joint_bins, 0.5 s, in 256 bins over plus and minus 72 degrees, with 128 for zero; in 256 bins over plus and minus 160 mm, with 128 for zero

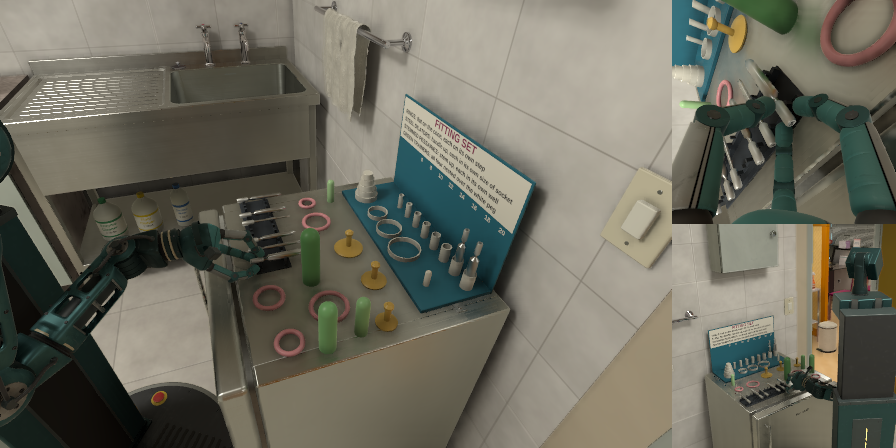R joints -83 -26 129 -85 -49 -104, 288 274 30, 68 46 -57, -47 -32 -82, 21, tips 0 -19 153, 16 9 152, -17 10 153. Torso joints 613. Base. Camera 600 -256 588, -19 77 -61, 97 25 2

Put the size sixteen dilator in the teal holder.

129 128 128 128 129 128 18 128 132 128 124 125 128 132 126 128 128 128 128 128
